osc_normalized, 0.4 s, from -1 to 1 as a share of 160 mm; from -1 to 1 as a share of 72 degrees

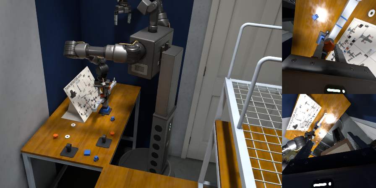R 330 -81 1481, 0 0 -100, -40 -92 0, 110. L 328 195 995, 0 0 -100, 88 47 0, 34. Base. Camera -619 1626 2013, 35 -79 -50, -89 -44 7

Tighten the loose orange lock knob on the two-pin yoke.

[0.000, 0.000, 0.000, 0.000, 0.000, 0.000, -1.00, 0.000, 0.000, 0.000, 0.000, 0.001, -0.152, 1.00, 0.000, 0.000, 0.000]
